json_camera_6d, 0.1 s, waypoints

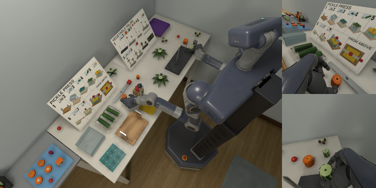R 433 -388 1494, -42 -16 89, 79 -54 27, 27, tips 15 17 124, 15 75 125, 7 44 74, -10 40 66, -21 39 60. L -109 25 1264, -33 -22 92, 87 -44 21, 31, tips 15 -15 124, 15 -79 125, 6 -43 75, -10 -40 66, -21 -39 59. Base. Camera 1170, -3 -49 -87
{"right": {"position": [0.433, -0.388, 1.494], "rotation": [-0.440, -0.824, -0.358, 0.794, -0.543, 0.274], "gripper": 0.027, "thumb": [0.015, 0.017, 0.124], "index": [0.015, 0.075, 0.125], "middle": [0.007, 0.044, 0.074], "ring": [-0.010, 0.040, 0.066], "little": [-0.021, 0.039, 0.060]}, "left": {"position": [-0.109, 0.025, 1.264], "rotation": [-0.359, -0.871, -0.336, 0.872, -0.441, 0.214], "gripper": 0.031, "thumb": [0.015, -0.015, 0.124], "index": [0.015, -0.079, 0.125], "middle": [0.006, -0.043, 0.075], "ring": [-0.010, -0.040, 0.066], "little": [-0.021, -0.039, 0.059]}, "base": [0.000, 0.000, 0.000]}

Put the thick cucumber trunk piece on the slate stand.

{"right": {"position": [0.433, -0.388, 1.493], "rotation": [-0.444, -0.820, -0.361, 0.790, -0.548, 0.275], "gripper": 0.018, "thumb": [0.015, 0.023, 0.124], "index": [0.015, 0.067, 0.126], "middle": [0.007, 0.044, 0.074], "ring": [-0.010, 0.040, 0.066], "little": [-0.021, 0.039, 0.060]}, "left": {"position": [-0.109, 0.025, 1.263], "rotation": [-0.356, -0.873, -0.334, 0.873, -0.438, 0.213], "gripper": 0.031, "thumb": [0.015, -0.015, 0.124], "index": [0.015, -0.079, 0.125], "middle": [0.006, -0.043, 0.075], "ring": [-0.010, -0.040, 0.066], "little": [-0.021, -0.039, 0.060]}, "base": [0.000, 0.000, 0.000]}
